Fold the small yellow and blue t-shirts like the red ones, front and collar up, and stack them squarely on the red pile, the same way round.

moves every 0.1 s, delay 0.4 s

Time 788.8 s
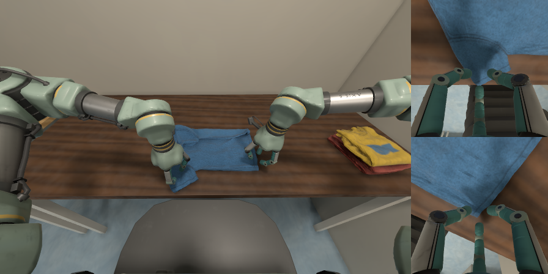C545 R550609328494600505600505507034t500475646i522512646m479512646e615530296 L473608310502600503585497553034t500525647i521487646m479488646e403535311 E500545

L500503494
L500501497
hold
hold
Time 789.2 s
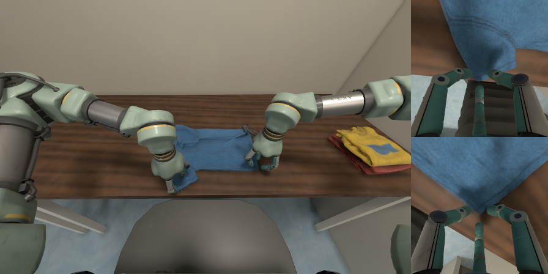C545 R550612324499600501597501523034t500475646i522512646m479512646e613530298 L473611305500600501580499560034t500525647i521487646m479488646e405538313 E500545

R499503499e496500503 L500503499
R499507499 L500508499
R499510499 L500512499
R500511499 L499513498
R500512499 L499513499
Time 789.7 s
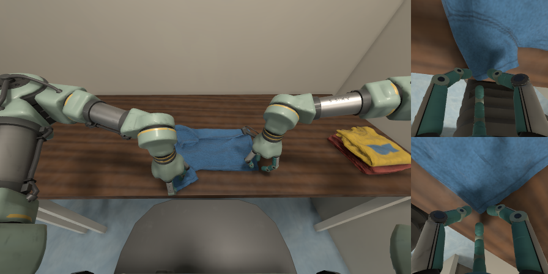C545 R550613323500600500597500526034t500475646i522512646m479512646e612530299 L473612304500600500579500561034t500525647i521487646m479488646e405539313 E500545

R500511499 L499512498
R499507500
R499503500
Ri501501501
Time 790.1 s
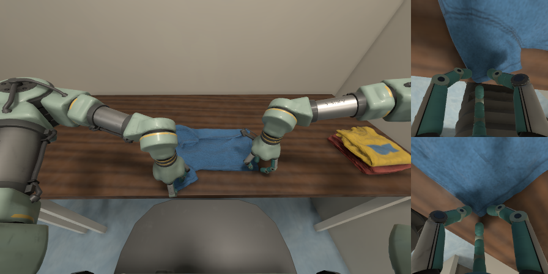C545 R550616323500600500597500526034t500475646i522512646m479512646e611532300 L473616304500600500579500561034t500525647i521487646m479488646e406543314 E500545

R500501499
hold
Li501500501
Rt500504501i498498501m504498501 Lt500495500i497502500m503502500
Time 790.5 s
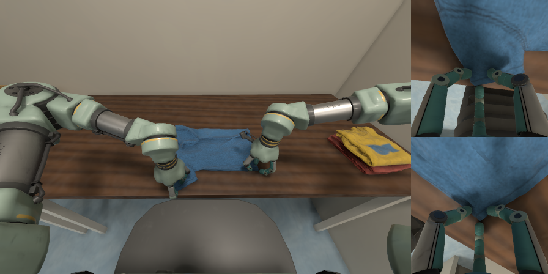C545 R550619324500600500597500526033t500475646i521512646m479512646e611533301 L473619304500600501579500561033t500525647i521487646m479488646e406544314 E500545

L500502499
R499501499t500504500i497498500m504498500 Lt500495500i496502500m504502500
Rt500505500i496498501m505497500 Lt500495500i497502500m504502500
R500501499t500505500i496498501m505497500 L499501499t500496500i497502500
Rt500505500i497497500m505497500 Lt500496500i497502500m504502500
Rt500505500i496497500m505497500 Lt500496500m504502500
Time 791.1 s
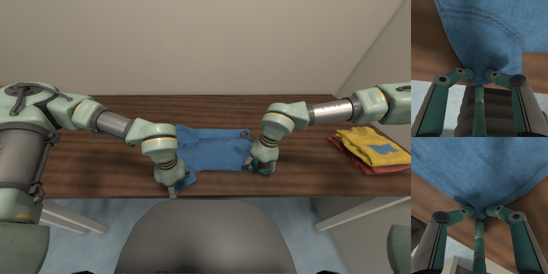C545 R550619324499600501597500526026t500479647i518511646m482510647e611533301 L473619305500600501579499561026t500520646i518489646m481489646e406544314 E500545

Rt500505500i496497500m505497499 Lt500496501i497502501
Rt500505500m506497499 Lt500496501i497502501m504502500
Rt500505500i496498500m505497499 Lt500496500i497502500m504502500
Rt500505500i496498500m505497500 Lt500495500i496502500m504503500
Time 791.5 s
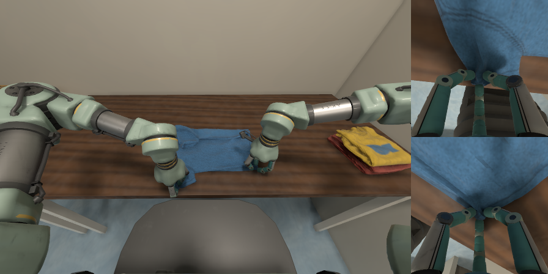C545 R550619324500600501597500526015t500485647i514508646m487507647e611533301 L473619305500600501579499561017t500515646i515491646m486491646e406544314 E500545

Rt500501500m505497500 Lt500495500i496502500m504503500
Ri496497500m506496499 Lt500495500i496502500m505503500
Ri495497500m502498498 Lt500500499i495503500m506503499
Lm507504499
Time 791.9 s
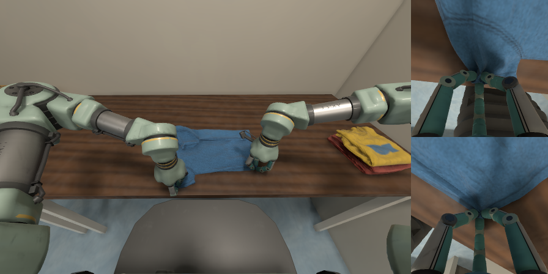C545 R550619324499600501597500526007t500489647i510506646m491505647e611533301 L473619305500600501579499561009t500510647i512493646m489493647e406544314 E500545

Rt500509496i491495495m512493493 Lt500498499i498501499m504502498
Rt500521488i477487482m527485480 Lt500485493i484509490m518510488
Rt500530479i467481468m538479465 Lt500474484i471516476m531517473
Rt500532476i465480463m540478460 Lt500467476i464521464m538522461
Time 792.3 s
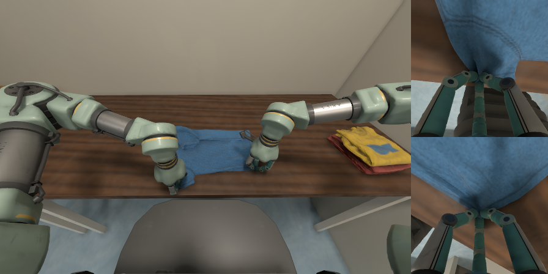C545 R550618324500600501597500526005t500488648i508504648m491505648e611533301 L473618305500600501579500561005t500510647i510495647m491495648e406544314 E500545

Ri465480464
Rt500531477 Lt500469477
R499501499
hold
L499502499
R499501500
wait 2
R499501500 L499502500
R498501500
hold
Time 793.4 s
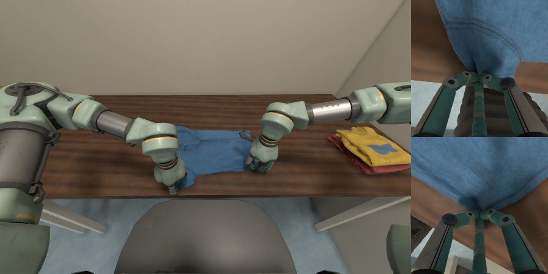C545 R550619324500600500597500526002t500491646i507504646m493504647e611533301 L473619305500600501579500561002t500507646i509494646m493495647e406544314 E500545

R498501501
hold
L499502500
R499501500
R499501500
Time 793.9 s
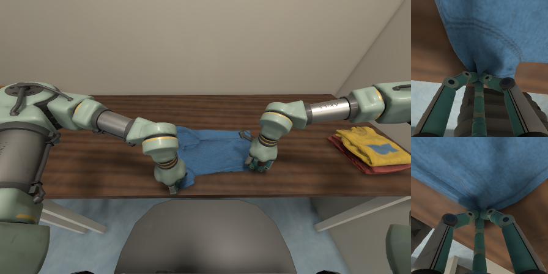C545 R549619325500600500597500526002t500491646i507504646m493504647e610533302 L473619305500600501579500561002t500507646i509494646m493495647e406544315 E500545

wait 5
R500499500 L499497502
R500496501 L499491504500500499500
R500492502500500501500 L499484508500501498500
R499489503500500502500 L499478511500502498500
R500486503 L500475515500502498500
